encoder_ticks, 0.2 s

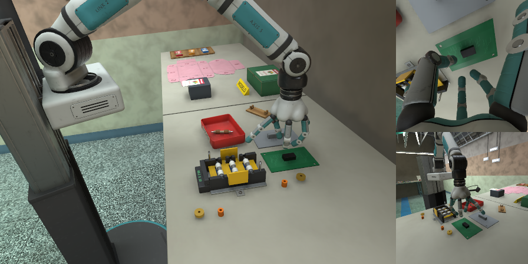R joints 33 54 80 0 46 64, 588 -343 87, 0 0 -100, -12 -99 0, 38, tips 0 -29 147, 112 -37 129, 15 21 147, -16 21 147, -112 -36 129. Torso joints 796. Base. Camera 63 -825 555, 36 77 -52, 88 -47 -9
2424,2661,2956,2048,2574,2776,38,0,-29,147,112,-37,129,15,21,147,-16,21,147,-112,-36,129,796,0,0,2048

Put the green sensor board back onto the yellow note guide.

2417,2694,2911,2048,2587,2925,30,0,-27,147,113,-37,129,15,20,147,-15,20,147,-113,-36,129,796,0,0,2048
